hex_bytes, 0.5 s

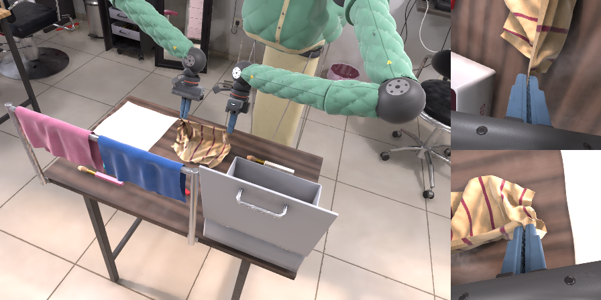R -83 778 985, -13 92 -37, -94 0 35, 2. L 94 775 917, -14 92 -37, 32 40 86, 2. Camera 1653, 7 69 72, 100 -10 0

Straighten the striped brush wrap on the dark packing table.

50C8079108019467FCF7C80AAF390592D800802F82
